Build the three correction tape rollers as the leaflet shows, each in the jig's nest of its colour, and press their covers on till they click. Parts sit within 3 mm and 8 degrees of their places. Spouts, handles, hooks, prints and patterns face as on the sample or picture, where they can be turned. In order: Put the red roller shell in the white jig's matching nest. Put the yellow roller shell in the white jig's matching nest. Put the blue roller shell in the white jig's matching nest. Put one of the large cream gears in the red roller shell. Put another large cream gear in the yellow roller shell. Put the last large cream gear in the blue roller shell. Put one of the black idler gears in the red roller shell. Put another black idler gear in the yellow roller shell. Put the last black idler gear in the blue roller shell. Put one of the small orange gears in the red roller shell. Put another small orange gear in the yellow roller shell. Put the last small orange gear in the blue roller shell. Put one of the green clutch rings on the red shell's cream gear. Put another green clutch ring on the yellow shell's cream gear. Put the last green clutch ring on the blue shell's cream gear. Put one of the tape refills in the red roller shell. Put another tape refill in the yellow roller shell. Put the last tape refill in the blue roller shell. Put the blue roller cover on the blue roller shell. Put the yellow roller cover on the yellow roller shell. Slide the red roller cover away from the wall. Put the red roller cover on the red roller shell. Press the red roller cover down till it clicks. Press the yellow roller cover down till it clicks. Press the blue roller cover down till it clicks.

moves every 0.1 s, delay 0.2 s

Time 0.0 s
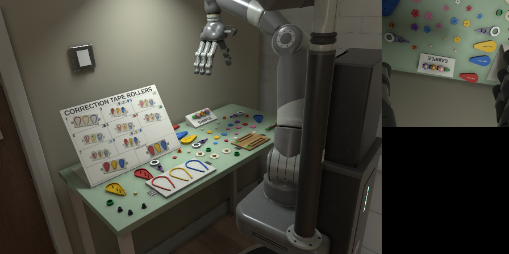C523 R521565569500600500435500424152t500408676i530590678m500590678r470590678e578537500

hold
B495500500
B482500500
B466500500
B455500499
B452500499
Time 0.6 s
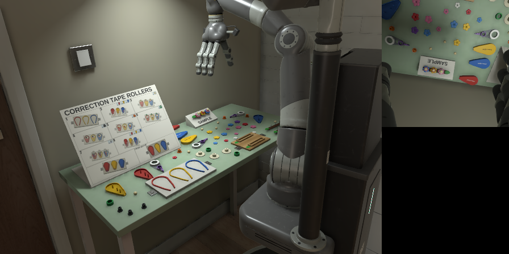C523 R526565565500600500435500424152t500408676i530590678m500590678r470590678e583537495

B458500499
B471500500
B488500500
hold
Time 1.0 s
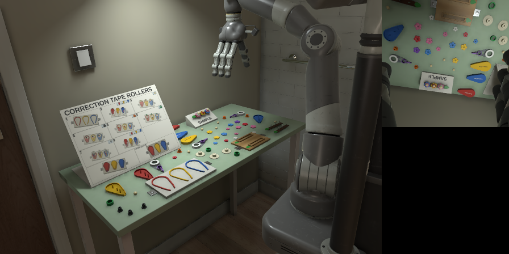C523 R541564552500600500435500424152t500408676i530590678m500590678r470590678e597537483

hold
hold
hold
hold
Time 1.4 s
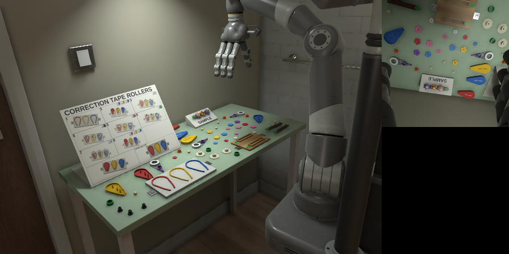C523 R541565553500600500435500424152t500408676i530590678m500590678r470590678e597537483

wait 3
Re504495500
hold
Re506491500
R500501500e507490500
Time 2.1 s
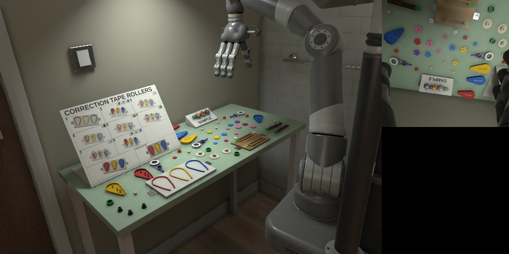C523 R540565553500600500435500424152t500408676i530590678m500590678r470590678e598536483

Re508488500
R500501500e508489500
Re509487501
Re509486501
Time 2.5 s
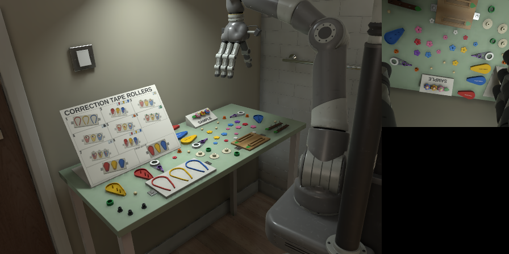C523 R541565553500600500435500424152t500408676i530590678m500590678r470590678e601531483

Re510485501
Re510484502
Re510484502
Re510484503
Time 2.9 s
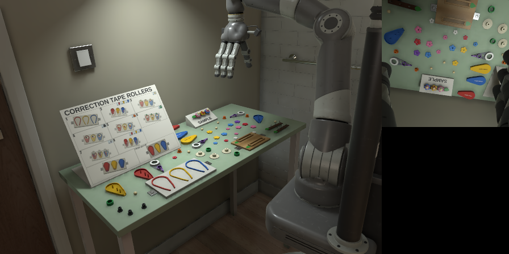C523 R540565553500600500435500424152t500408676i530590678m500590678r470590678e605524484

Re510484503
Re509484503
Re509484503
Re509484504
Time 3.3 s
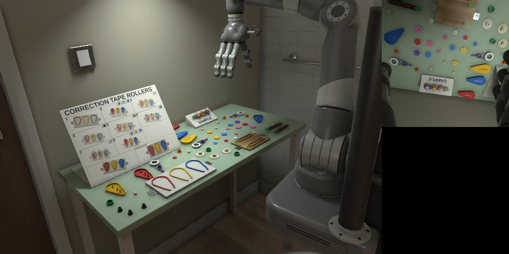C523 R541565553500600500435500424152t500408676i530590678m500590678r470590678e609517485

Re509484504
Re508484504
Re508484504
Re508485505
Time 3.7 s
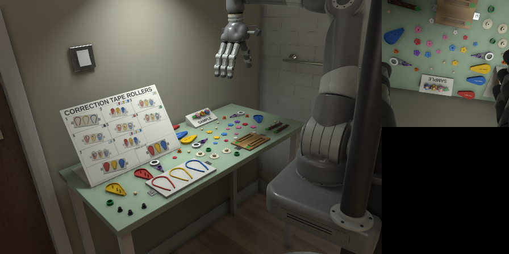C523 R540565553500600500435500424152t500408676i530590678m500590678r470590678e613510487

Re507485505
Re507485505
Re507485505
Re506485505
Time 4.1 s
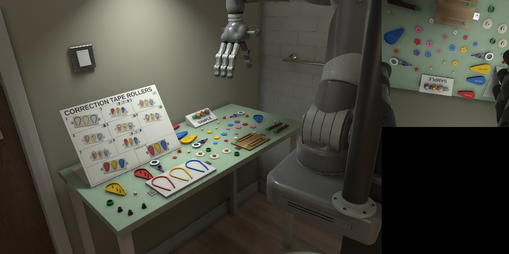C523 R541565553500600500435500424152t500408676i530590678m500590678r470590678e616503489

Re506485505
Re506486506
Re506486506
Re505487505
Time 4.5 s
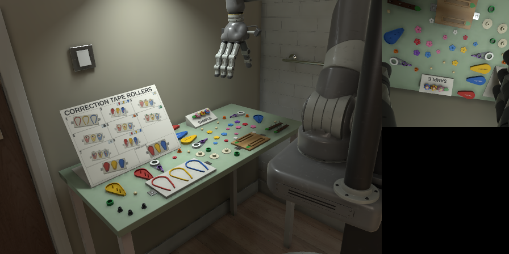C523 R540565553500600500435500424152t500408676i530590678m500590678r470590678e618496491

Re504490504
R500499500e503492503
Re502493503
Re502494502
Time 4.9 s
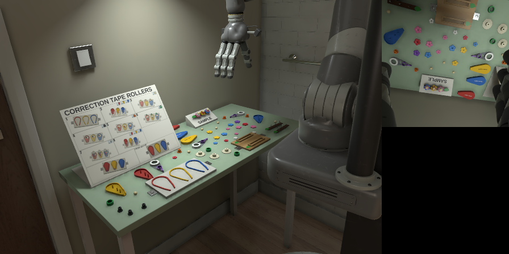C523 R541565553500600500435500424152t500408676i530590678m500590678r470590678e620492493

R500499500e502495502
Re501496501
hold
hold
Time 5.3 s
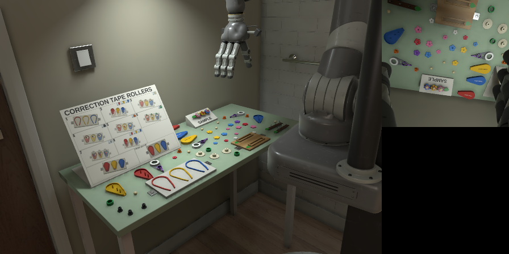C523 R541565553500600500435500424152t500408676i530590678m500590678r470590678e620489494

hold
Ri500502499r500502499
Ri500510495r500510495
Ri500520490r500520490
Ri500523487r500523487
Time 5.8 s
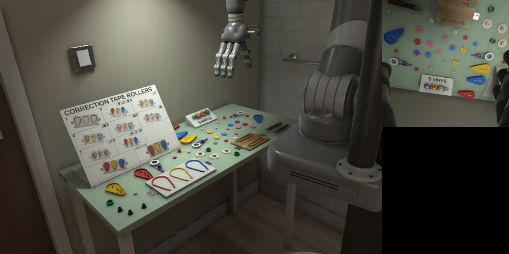C523 R541565553500600500435500424152t500408676i530593677m500590678r470593677e620489494

Ri500524484r500524484
hold
Ri500511492r500511492
hold
